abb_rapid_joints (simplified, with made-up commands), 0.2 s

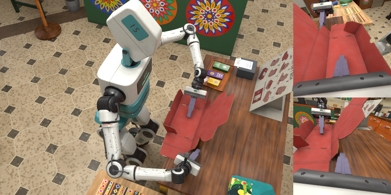R joints 30 46 -25 86 -73 71 -69, 517 -179 872, 19 86 -48, 98 -22 0, 0. L joints 82 54 -102 113 -67 36 -50, 405 49 860, 2 -73 -69, -100 -1 -1, 0. Torso joints 329. Base. Camera 544 -918 2233, -25 57 -78, 93 37 -2
T_ROB_R: MoveAbsJ [29.6,45.7,-25.4,85.6,-72.8,71.1,-69.2], v10, fine, tool0;
T_ROB_R: g_MoveTo 0.0;
T_ROB_L: MoveAbsJ [81.7,53.9,-102.3,112.8,-67.5,36.5,-50.0], v10, fine, tool0;
T_ROB_L: g_MoveTo 0.0;
Set_torso [328.9];
Set_base [0.0,0.0,0.0];

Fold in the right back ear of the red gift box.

T_ROB_R: MoveAbsJ [29.7,43.6,-27.6,88.5,-75.8,67.9,-65.9], v200, fine, tool0;
T_ROB_L: MoveAbsJ [81.4,53.1,-103.4,112.1,-68.6,36.8,-49.2], v60, fine, tool0;
Set_torso [328.1];
